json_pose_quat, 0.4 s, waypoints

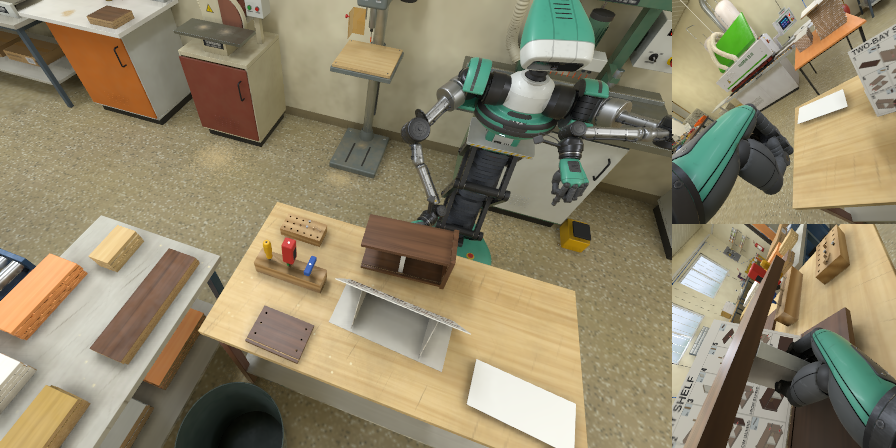R 637 -280 139, 99 10 -2, 9 -96 -27, 9, tips 10 33 124, 21 55 124, 4 59 126, -13 63 122, -27 64 108. L 487 127 404, 29 8 -95, -93 -24 -30, 0, tips 21 -44 80, 18 -48 125, 6 -44 75, -10 -40 66, -22 -39 60. Base. Camera 1399 -322 1209, -58 -18 -80, -33 94 3
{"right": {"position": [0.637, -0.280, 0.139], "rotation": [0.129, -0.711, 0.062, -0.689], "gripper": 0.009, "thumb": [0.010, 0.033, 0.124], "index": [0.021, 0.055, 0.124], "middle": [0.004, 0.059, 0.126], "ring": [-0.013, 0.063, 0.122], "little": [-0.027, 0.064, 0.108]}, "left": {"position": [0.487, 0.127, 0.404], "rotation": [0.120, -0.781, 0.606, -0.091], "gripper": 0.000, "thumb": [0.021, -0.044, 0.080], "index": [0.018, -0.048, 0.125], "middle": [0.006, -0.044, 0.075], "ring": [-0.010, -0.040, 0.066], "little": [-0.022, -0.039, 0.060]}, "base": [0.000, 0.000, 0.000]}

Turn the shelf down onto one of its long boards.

{"right": {"position": [0.637, -0.281, 0.125], "rotation": [0.125, -0.702, 0.071, -0.697], "gripper": 0.000, "thumb": [0.029, 0.083, 0.090], "index": [0.019, 0.035, 0.114], "middle": [0.005, 0.043, 0.118], "ring": [-0.012, 0.054, 0.119], "little": [-0.027, 0.058, 0.107]}, "left": {"position": [0.485, 0.128, 0.405], "rotation": [0.120, -0.781, 0.606, -0.092], "thumb": [0.022, -0.045, 0.080], "index": [0.018, -0.047, 0.125], "ring": [-0.010, -0.041, 0.066]}}
